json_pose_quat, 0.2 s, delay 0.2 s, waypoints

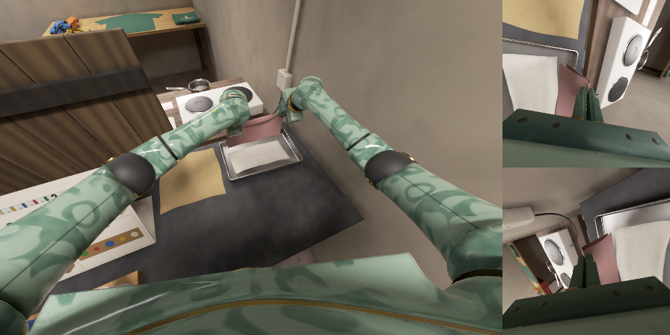R 685 -192 184, 60 13 -79, -77 -16 -61, 3. L 635 24 182, 59 12 -79, 78 16 61, 3. Base. Head -6 55. Camera 123 -7 627, 57 -6 -82, -10 -99 0
{"right": {"position": [0.685, -0.192, 0.184], "rotation": [0.256, -0.733, 0.597, -0.201], "gripper": 0.003}, "left": {"position": [0.635, 0.024, 0.182], "rotation": [0.203, 0.600, 0.733, 0.248], "gripper": 0.003}, "base": [0.000, 0.000, 0.000], "head": [-0.101, 0.964]}

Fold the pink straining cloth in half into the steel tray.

{"right": {"position": [0.704, -0.189, 0.150], "rotation": [0.245, -0.737, 0.599, -0.195], "gripper": 0.006}, "left": {"position": [0.655, 0.026, 0.148], "rotation": [0.194, 0.604, 0.735, 0.240], "gripper": 0.005}}
